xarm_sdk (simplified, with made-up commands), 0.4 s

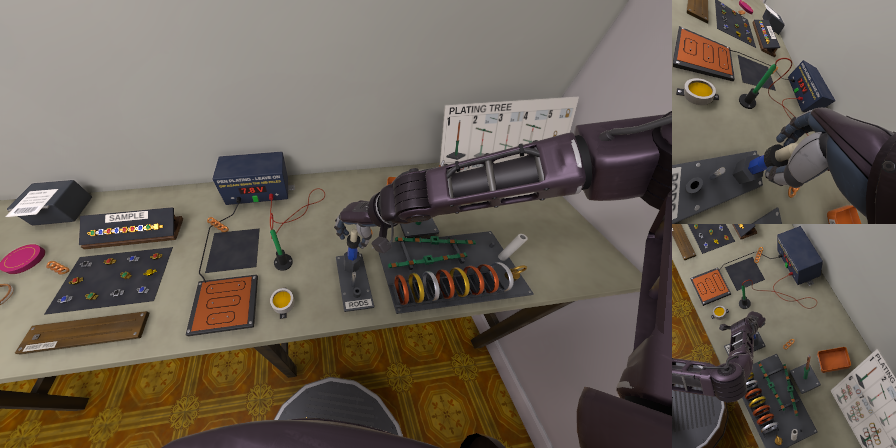R 439 12 129, 0 0 -100, 51 86 0, 33, tips 13 16 105, 20 62 105, 6 62 105, -8 34 55, -18 33 50. Base. Head 7 51. Camera 127 8 560, 63 8 -78, 13 -99 0
arm.set_servo_cartesian([438.7, 11.5, 128.7, -179.9, 0.1, 149.7])
arm.set_gripper_position(351)
arm.move_thumb(12.6, 16.2, 104.6)
arm.move_index(20.4, 62.3, 105.3)
arm.move_middle(5.6, 61.9, 104.9)
arm.move_ring(-8.4, 33.8, 55.3)
arm.move_little(-18.3, 33.1, 49.6)
base.move(0.0, 0.0, 0.0)
head.move(7.4, 50.8)

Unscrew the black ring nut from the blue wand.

arm.set_servo_cartesian([438.0, 11.1, 127.6, -179.6, 0.0, 117.0])
arm.set_gripper_position(357)
arm.move_thumb(12.7, 16.3, 104.6)
arm.move_index(20.3, 62.3, 105.3)
arm.move_ring(-8.5, 33.8, 55.4)
arm.move_little(-18.0, 32.3, 49.5)
base.move(-0.2, 0.1, 0.0)
